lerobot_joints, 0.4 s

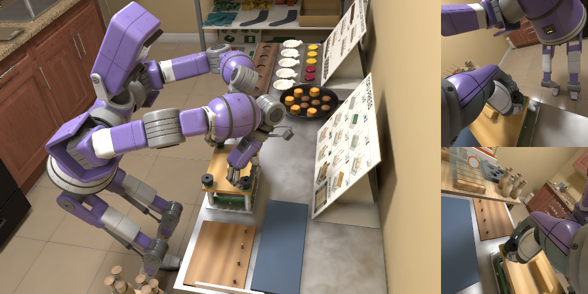R joints 151 12 -127 63 -56 115 -8, 541 -160 133, 0 0 -100, -70 -72 0, 29, tips 13 24 124, 23 68 125, 5 67 126, -10 43 56. L joints 126 30 -78 96 128 -87 -65, 422 14 133, 0 -1 -100, 69 72 -1, 28, tips 15 -25 124, 24 -68 126, 6 -68 125, -10 -43 56. Torso joints 334. Base. Camera 727 -914 936, -24 72 -65, 97 23 -10
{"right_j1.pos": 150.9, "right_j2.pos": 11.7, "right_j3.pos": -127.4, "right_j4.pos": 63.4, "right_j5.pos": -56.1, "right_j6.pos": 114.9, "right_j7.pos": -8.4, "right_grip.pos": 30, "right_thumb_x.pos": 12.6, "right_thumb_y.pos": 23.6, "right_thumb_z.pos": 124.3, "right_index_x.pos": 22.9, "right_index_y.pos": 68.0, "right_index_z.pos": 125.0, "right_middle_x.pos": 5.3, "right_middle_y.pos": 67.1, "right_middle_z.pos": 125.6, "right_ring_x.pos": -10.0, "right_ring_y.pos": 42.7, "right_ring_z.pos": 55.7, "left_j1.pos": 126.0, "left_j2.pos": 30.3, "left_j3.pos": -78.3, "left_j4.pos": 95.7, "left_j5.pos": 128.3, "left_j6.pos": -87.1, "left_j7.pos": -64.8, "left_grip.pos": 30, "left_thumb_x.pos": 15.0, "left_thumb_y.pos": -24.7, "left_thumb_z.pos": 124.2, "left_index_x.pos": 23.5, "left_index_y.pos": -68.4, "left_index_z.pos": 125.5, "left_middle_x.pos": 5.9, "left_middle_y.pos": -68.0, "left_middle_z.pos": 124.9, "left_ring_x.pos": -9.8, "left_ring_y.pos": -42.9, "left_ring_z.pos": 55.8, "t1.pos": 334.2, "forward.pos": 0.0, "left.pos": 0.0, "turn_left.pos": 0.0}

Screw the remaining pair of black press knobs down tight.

{"right_j1.pos": 150.2, "right_j2.pos": 8.6, "right_j3.pos": -136.5, "right_j4.pos": 52.6, "right_j5.pos": -40.2, "right_j6.pos": 115.5, "right_j7.pos": 3.8, "right_grip.pos": 32, "right_thumb_x.pos": 12.6, "right_thumb_y.pos": 22.1, "right_thumb_z.pos": 124.3, "right_index_x.pos": 23.1, "right_index_y.pos": 69.7, "right_index_z.pos": 124.9, "right_middle_x.pos": 5.2, "right_middle_y.pos": 68.8, "right_middle_z.pos": 125.6, "right_ring_x.pos": -10.0, "right_ring_y.pos": 42.1, "right_ring_z.pos": 55.7, "left_j1.pos": 125.9, "left_j2.pos": 22.5, "left_j3.pos": -78.3, "left_j4.pos": 87.5, "left_j5.pos": 130.3, "left_j6.pos": -100.7, "left_j7.pos": -82.7, "left_grip.pos": 31, "left_thumb_x.pos": 14.5, "left_thumb_y.pos": -23.7, "left_thumb_z.pos": 124.4, "left_index_x.pos": 24.3, "left_index_y.pos": -69.9, "left_index_z.pos": 125.7, "left_middle_x.pos": 5.9, "left_middle_y.pos": -69.2, "left_middle_z.pos": 125.0, "left_ring_x.pos": -9.8, "left_ring_y.pos": -42.9, "left_ring_z.pos": 55.8, "t1.pos": 334.9, "forward.pos": 0.0, "left.pos": 0.1, "turn_left.pos": 0.0}
